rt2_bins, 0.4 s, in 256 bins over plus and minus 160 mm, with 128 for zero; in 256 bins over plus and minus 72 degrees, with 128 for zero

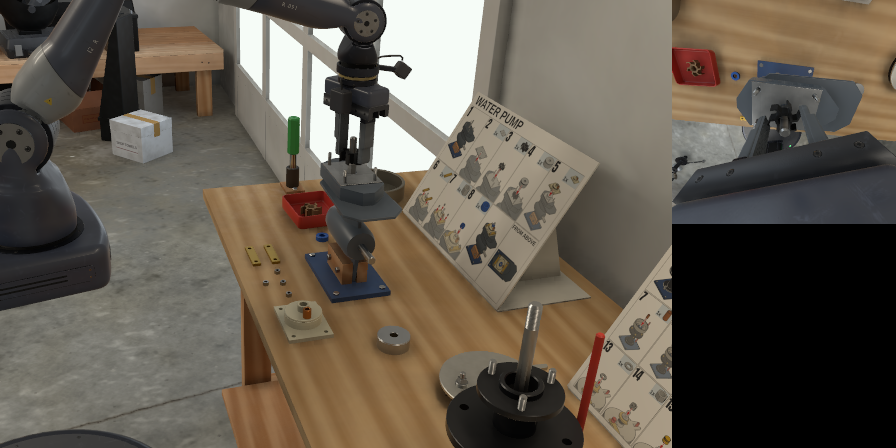R 566 -169 245, -1 0 -100, 20 -98 0, 45. Base. Camera -101 -1210 700, 47 77 -43, 86 -51 4

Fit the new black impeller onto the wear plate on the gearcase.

0 128 128 125 128 128 127 167 128 128 128
